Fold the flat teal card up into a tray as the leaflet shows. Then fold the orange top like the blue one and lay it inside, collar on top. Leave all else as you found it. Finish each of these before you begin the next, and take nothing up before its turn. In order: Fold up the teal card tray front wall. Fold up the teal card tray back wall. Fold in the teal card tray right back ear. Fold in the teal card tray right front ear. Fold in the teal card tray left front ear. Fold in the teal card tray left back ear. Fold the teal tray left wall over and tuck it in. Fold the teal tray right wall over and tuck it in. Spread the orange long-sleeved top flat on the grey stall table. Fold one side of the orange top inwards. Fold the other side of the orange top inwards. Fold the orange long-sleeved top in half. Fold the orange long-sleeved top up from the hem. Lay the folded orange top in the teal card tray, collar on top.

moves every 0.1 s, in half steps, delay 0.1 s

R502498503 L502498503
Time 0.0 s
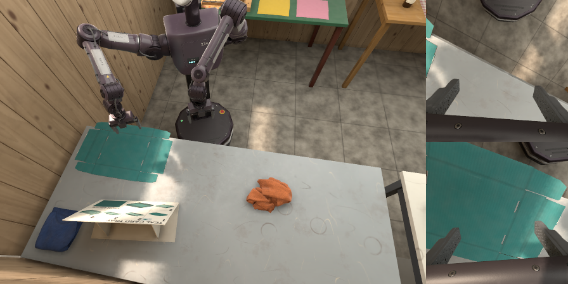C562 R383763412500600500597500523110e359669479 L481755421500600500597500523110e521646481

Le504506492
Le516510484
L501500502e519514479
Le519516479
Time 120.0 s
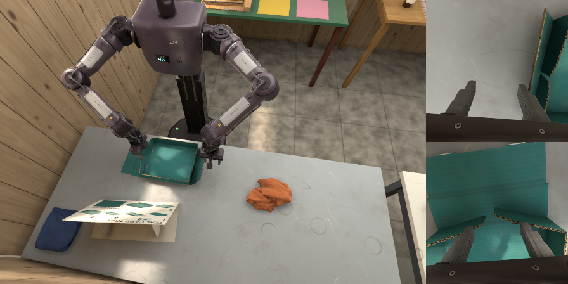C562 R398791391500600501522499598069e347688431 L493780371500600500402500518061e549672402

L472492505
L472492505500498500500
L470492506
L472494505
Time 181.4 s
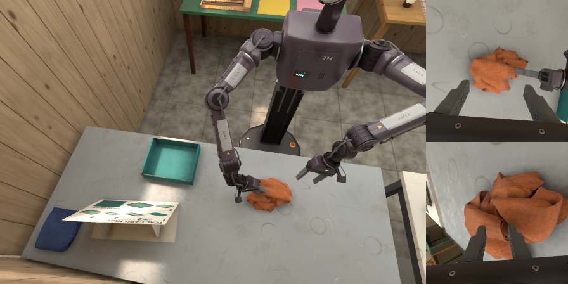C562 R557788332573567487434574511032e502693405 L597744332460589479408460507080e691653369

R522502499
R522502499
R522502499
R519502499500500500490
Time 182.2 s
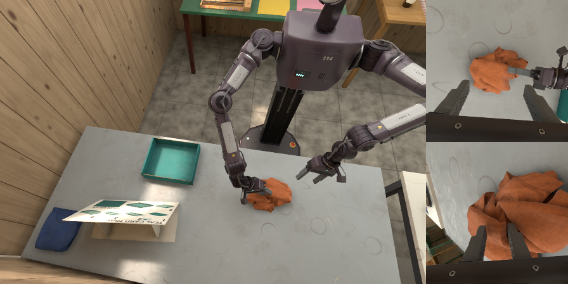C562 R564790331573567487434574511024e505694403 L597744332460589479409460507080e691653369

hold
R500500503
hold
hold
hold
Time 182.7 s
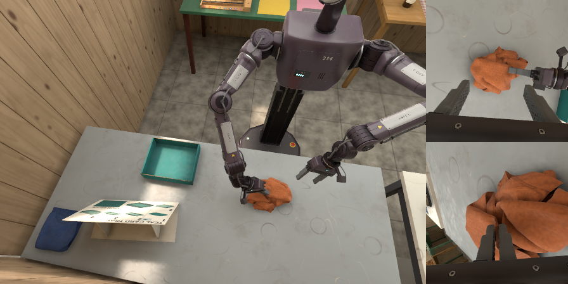C562 R564790331573567487434574511006e505695403 L597744332460589479409460507080e691653369

hold
R504474502503508508500 L511498505508496504500
R506448501505514514500e470458509 L522498507516490508497
R506436501504516517500e469452508 L527498508517486510500
R505440504504516517500e476458507 L529500509517486510500
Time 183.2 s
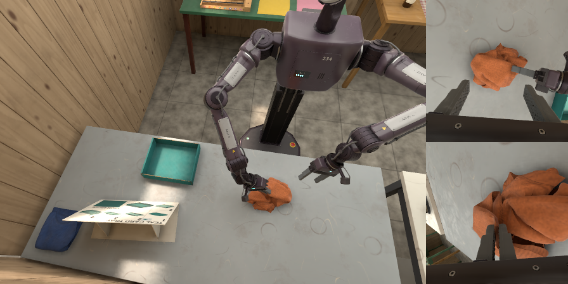C562 R564783331568572483430570518006e501690405 L599744332457589483410456499080e694654370

R504442502504516517500 L527500508519488509500
R504444502506518515500 L528498505520488511500
R502448503508520511500 L528498505520486511500
R503448505510522510500 L529498506520484511497
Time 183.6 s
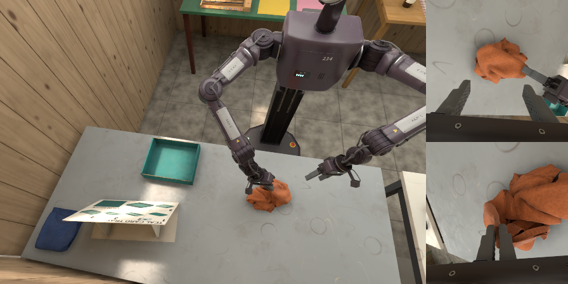C562 R565771331556580478426560530006e495681407 L606744333451587491415451483077e701657374

R503446505508522511500 L530498508520484511500
R503448508508522511500 L530498508521486512500
R501450509510524510500 L530498508521486512500
R501450509511526512500 L530498508521484512500
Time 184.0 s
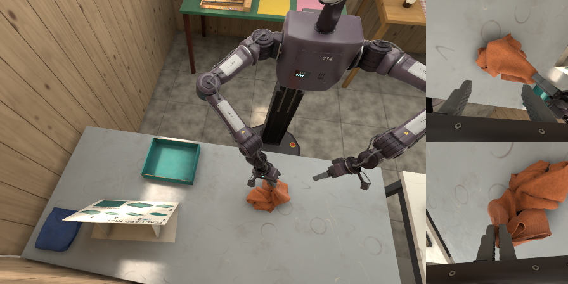C562 R566759332545586474428552547006e493676408 L612743335444583499422447465074e708660378

R503450508511526512500 L530498508523484511500
R503450510511526512500 L532496507524484513497
R503448510511526512500 L532496504524484513500
R501448512511526512500 L532496507524484513495
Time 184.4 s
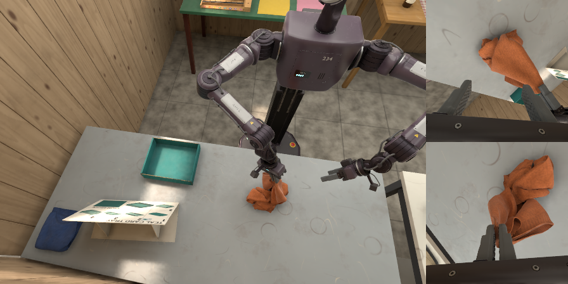C562 R566748333531591474435541564005e494670406 L619743336437577505433448447074e714663383

R501446512511526512500e523464477 L532498507524484513500
R501444512511526512500e529456475 L532498507524482513500
R501442512511526512500e531454475 L532496507524482513500
R502440513511528509500e534448479 L533496506524484513500
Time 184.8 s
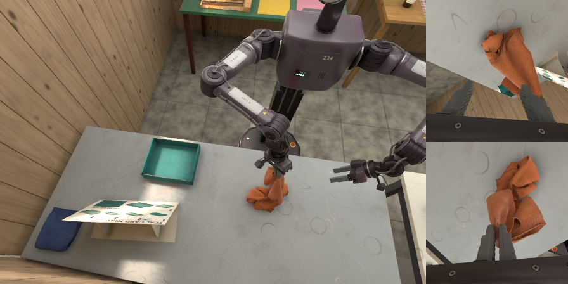C562 R566737335518595476447530579005e499662402 L627743337428569510446454429069e719665389

R502436513512528506500e534432486 L532494504522484514500
R501440512511528505500e534428493 L532496507523484511496
R501438512511528502500e533432498 L529496506523484511500
R502436513511528502500e534436500 L528496505521484512500
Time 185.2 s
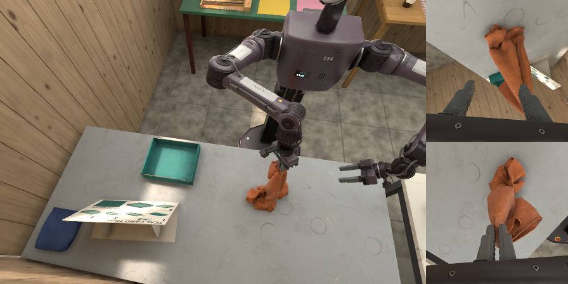C562 R567723338509598481464521591005e505648399 L634742337421560512460463416065e723668394

R501438512511526502500e535436505 L528496505521484512500
R501440512510526500500e539434509 L528496505521484512500
R501440512508526501500e538438512 L528496505520486511500
R502440513508524501500e541442513 L527496503520486511497
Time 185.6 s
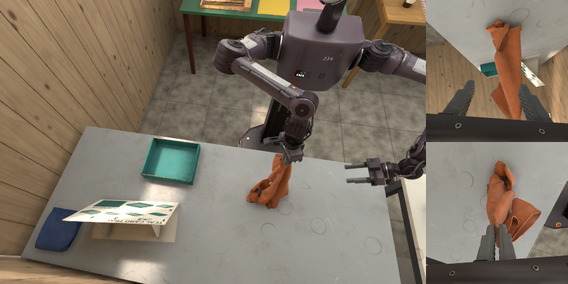C562 R568709340504599488483513598005e512633401 L641742338414550511474475407065e726670399

R502442513510524500500e545446515 L525496504520486511500
R501442512510524500500e547448518 L525496504519486509500
R501442512508522501500e550450519 L525496504519486509496
R501442512508522501500e550454519 L524494503517488510497
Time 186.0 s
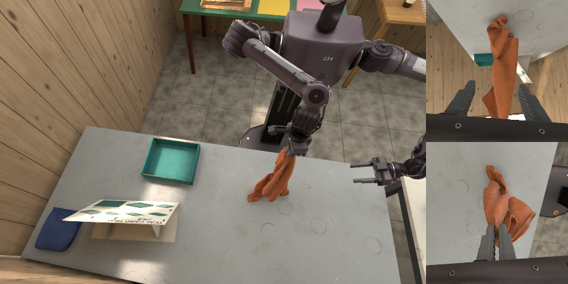C562 R568697342502600494501506600005e521620406 L647741338409542508486488402061e728671403

R501444512508522501500e552460517 L524496503517488510500
R500448510508520501500e549468514 L521496502516488508500
R499468508504512502500e533484506 L512498504509492506500
Re516498498 L502498503
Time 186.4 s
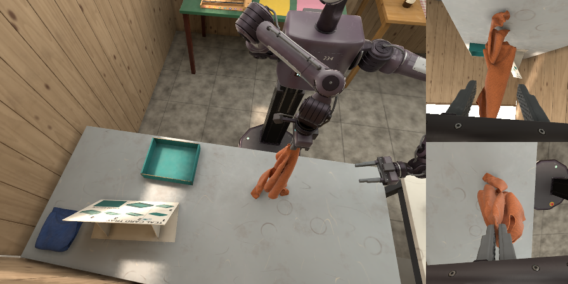C562 R569685343500600500516500599005e530611411 L653741338406534504495500400060e729672406

hold
hold
hold
hold
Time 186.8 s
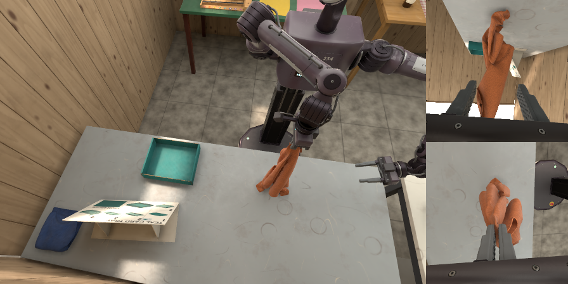C562 R569685343500600500517500599005e532610412 L652741338406534504496500400060e729672407

R499498506500502500500 L498498504
R497500507 L496496505
R496500505
hold
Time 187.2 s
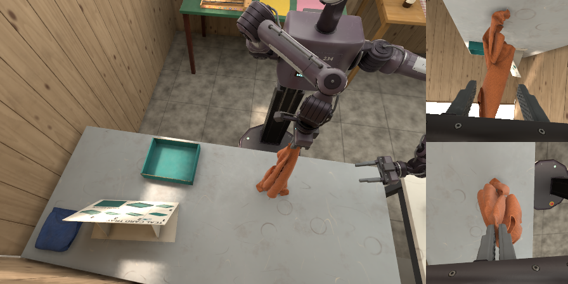C562 R569685344499600500517500598005e531610412 L652740338406534504496500400060e729672407

hold
hold
hold
hold
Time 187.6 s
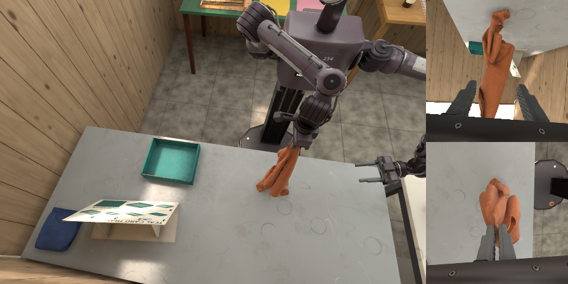C562 R569685344500600500517500598005e531610412 L652740338406534504496500400060e729672407

hold
hold
hold
hold
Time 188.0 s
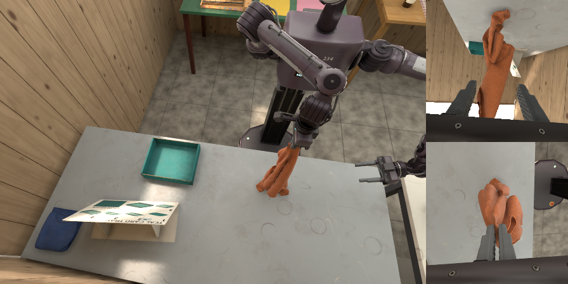C562 R569685344500600500517500598005e531610412 L652740338406534504496500400060e729672407

hold
hold
hold
hold
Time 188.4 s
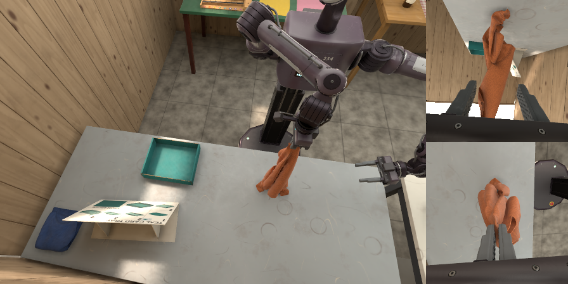C562 R569685344500600500517500598005e531610412 L652740338406534504496500400060e729672407

hold
hold
hold
hold
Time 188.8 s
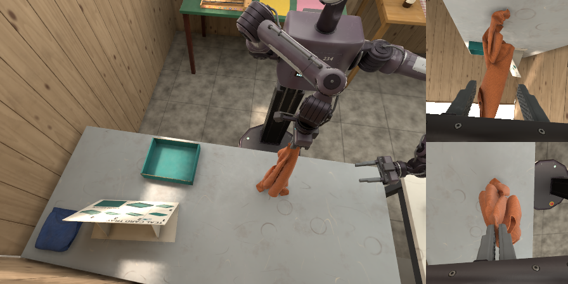C562 R569685344500600500517500598005e531610412 L652740338406534504496500400060e729672407

hold
hold
hold
hold
hold
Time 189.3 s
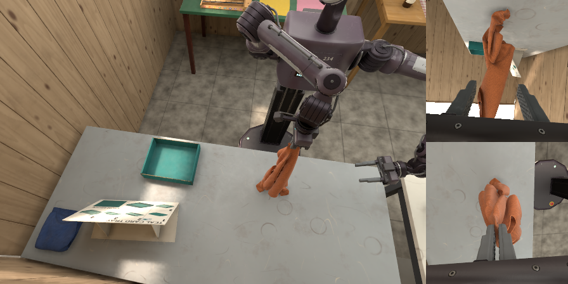C562 R569685344500600500517500598005e531610412 L652740338406534504496500400060e729672407

hold
hold
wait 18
L483478510497502492500
L467456519494502485497
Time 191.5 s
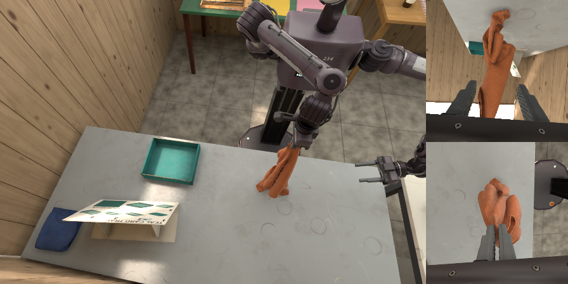C562 R569685344500600500517500598005e531610412 L652740338406534504496500400060e729672407

L459446522493502480500
L459444522493504480500
L457440523493504480497
L455438522492504479497
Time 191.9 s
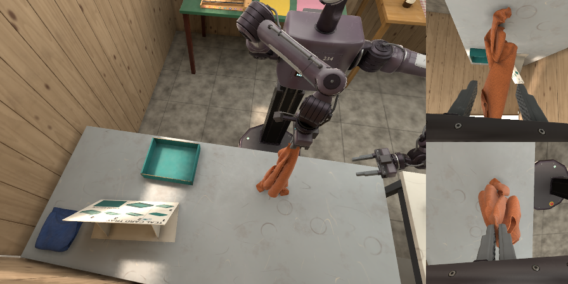C562 R569685344500600500517500598005e531610412 L644730342411546504493496400057e731669411

L455436522491504477500
L453436524491504477500
L453436524492504479500
L453436524492504479500
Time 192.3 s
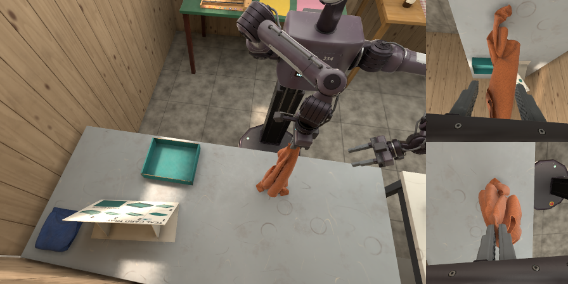C562 R569685344499600500517500598005e531610411 L634716346421561502490491401054e731667411

L456438521492504479500e482470457
L458442520492504481496
L462446519492502481500
L467454519493502483500
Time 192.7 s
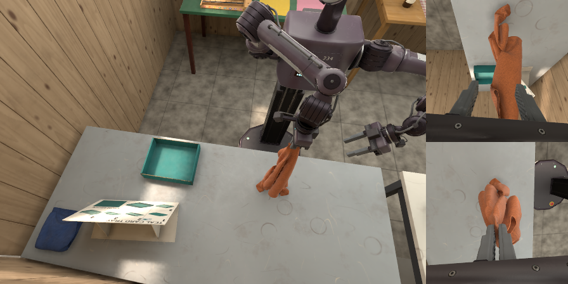C562 R569685344499600500517500598005e531610411 L625702351432573500485486402054e727661403

L478470513496502491500
hold
hold
hold
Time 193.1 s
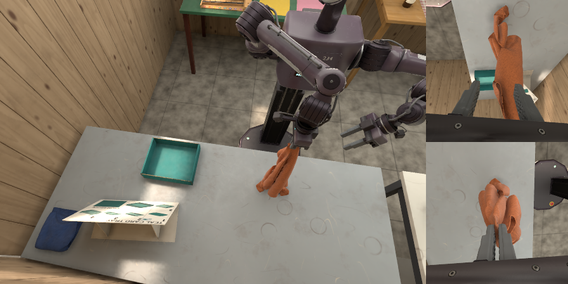C562 R569685344500600500517500598005e531610411 L620696353438578498484485403050e724657397

hold
hold
L497498502
hold
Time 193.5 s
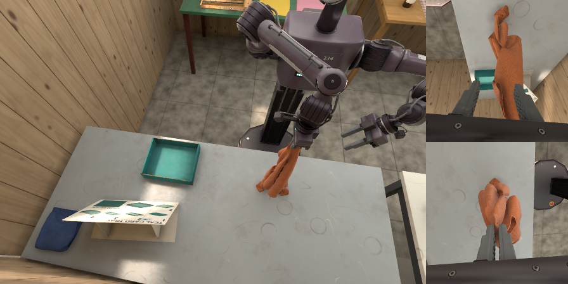C562 R569685344499600500517500598005e531610411 L621696353438578498483485403050e724657397

hold
hold
hold
hold
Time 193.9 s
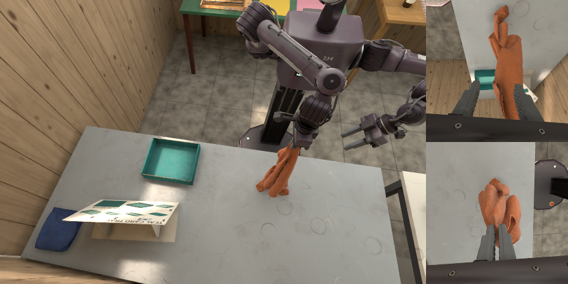C562 R569685344500600500517500598005e531610411 L620696353438578498483485403050e724657397

hold
hold
hold
hold
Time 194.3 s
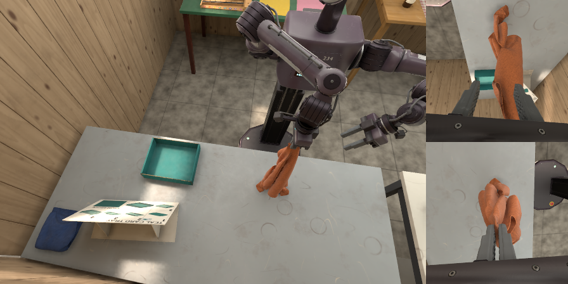C562 R569685344500600500517500598005e531610411 L621696353438578498483485403050e724657397

hold
hold
R498498504500510500500e507498500
R498498504500522500500e510496503
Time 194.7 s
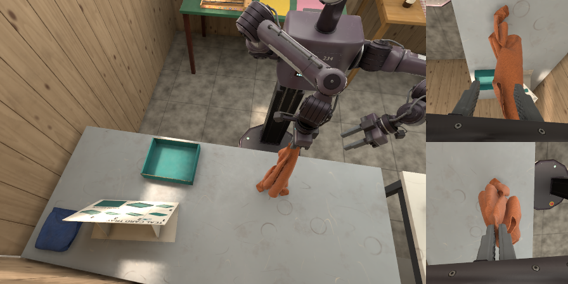C562 R569685344500600500518500598005e531610411 L621696353438578498483485403050e724657397

R498498504500526500500
R498498504499526498500
R497498502499528498500
R497500502500528500500e509498499
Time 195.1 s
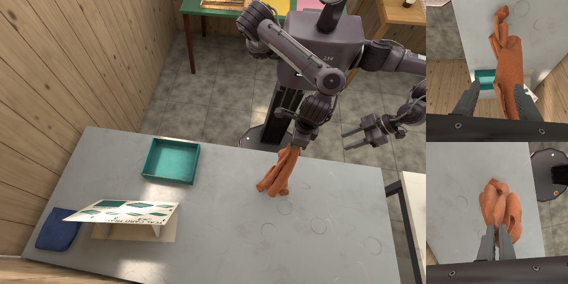C562 R569685344500600500537500593005e531610412 L621696353438578498483485403050e724657397

R498500504500528500500
R501498504500530500500e506500498
R498498504500532500500
R498498504500532500500
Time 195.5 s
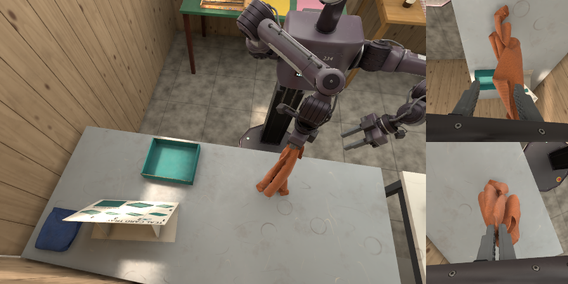C562 R569685344500600500557500582005e532609412 L621696353438578498483485403050e724657397

R498498504500532500500e505502497
R497498502500532500500e508496501
R498498504500532500500
R499498506500532500500
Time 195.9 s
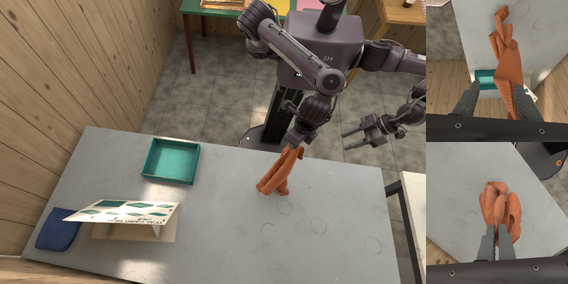C562 R569685344500600501576500565005e532609412 L620696353438578498483485403050e724657397

R498498504500532500500
R498498501500532500500e506500498
R497500502500530500500e510496503
R498498504498528501500
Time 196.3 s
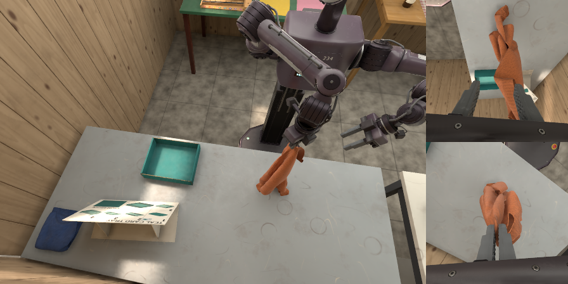C562 R569685344500600501589500545005e532610411 L620696353438578498483485403050e724657397

R499498506499526498500
R498498504499526498500
R497500502500526500500e509498499
R498498504500524500500
